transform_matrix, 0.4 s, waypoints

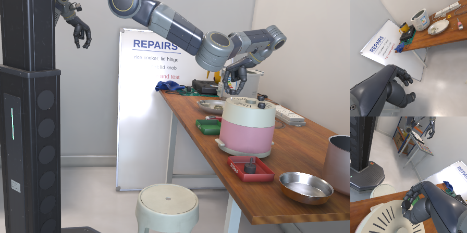R 433 -449 229, -1 0 -100, 3 100 0, 18, tips 15 29 124, 24 63 125, 6 62 124, -10 43 56, -22 42 51. L 386 310 313, 0 0 -100, -100 9 0, 23, tips 15 -28 124, 24 -66 126, 7 -66 125, -10 -40 66, -22 -39 60. Base. Camera -731 -883 460, 83 48 -28, 52 -85 9
right matrix: -0.999 0.034 -0.008 0.433 0.034 0.999 0.001 -0.449 0.008 0.000 -1.000 0.229; gripper: 0.018; thumb: 0.015 0.029 0.124; index: 0.024 0.063 0.125; middle: 0.006 0.062 0.124; ring: -0.010 0.043 0.056; little: -0.022 0.042 0.051
left matrix: -0.089 -0.996 -0.001 0.386 -0.996 0.089 -0.001 0.310 0.001 0.001 -1.000 0.313; gripper: 0.023; thumb: 0.015 -0.028 0.124; index: 0.024 -0.066 0.126; middle: 0.007 -0.066 0.125; ring: -0.010 -0.040 0.066; little: -0.022 -0.039 0.060
base: 0.000 0.000 0.000

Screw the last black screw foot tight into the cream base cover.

right matrix: -1.000 0.005 -0.001 0.433 0.005 1.000 0.005 -0.449 0.001 0.005 -1.000 0.222; gripper: 0.003; thumb: 0.017 0.046 0.119; index: 0.023 0.053 0.122; middle: 0.006 0.056 0.122; ring: -0.010 0.043 0.055
left matrix: -0.089 -0.996 0.000 0.386 -0.996 0.089 -0.001 0.310 0.001 0.000 -1.000 0.314; little: -0.021 -0.039 0.060
